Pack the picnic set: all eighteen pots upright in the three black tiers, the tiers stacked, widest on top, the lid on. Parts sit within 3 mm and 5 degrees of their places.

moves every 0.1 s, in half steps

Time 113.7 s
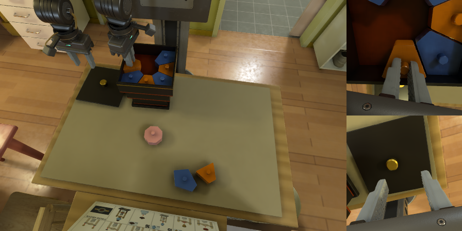C562 R417638373500600500402500520050e367548402 L462628366500600502469502405012e523544374

L498518496
L497514498
L498512499
L500508500
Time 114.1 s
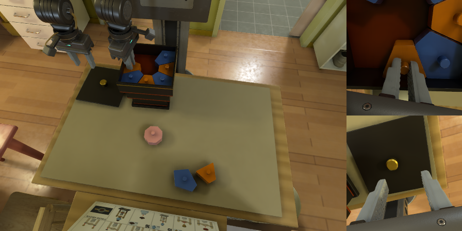C562 R417638373500600500402500520050e367548402 L462631366501600502469502405012e522546373

L500504500
hold
hold
L500504500501500498510
L500504500501500498506
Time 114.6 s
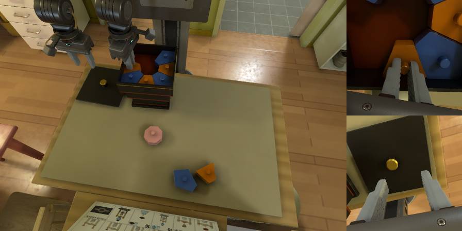C562 R417638373500600500402500520050e367548402 L462631366500600502469502405016e522546373

hold
hold
L498496499
L500480500e503482511
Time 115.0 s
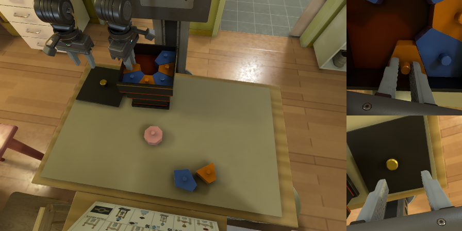C562 R417638373500600500402500520050e367548402 L462631366501600502469502405018e521546373

L500456500
L503430499
L509426489
L523446470500502500500
